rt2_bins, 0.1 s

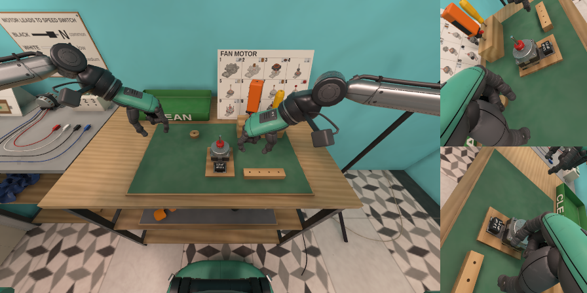R 432 -98 130, 11 -3 -99, 17 99 -2, 29, tips 13 16 125, 17 77 125, 6 44 74, -10 40 66, -22 39 60. L 486 200 154, 0 0 -100, -26 97 0, 29, tips 15 -17 125, 15 -77 126, 7 -44 75, -10 -40 66, -22 -39 60. Base. Head 0 39. Camera 149 0 452, 67 0 -74, 0 -100 0

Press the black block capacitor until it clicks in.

0 127 116 130 131 133 125 177 128 128 128 128 128 128 128 128 128 128 128 128 128 128 128 128 128 128 128 128 128 178 128 128 128 128 128 128 128 128 128 128 128 128 128 128 128 128 128 128 128 128
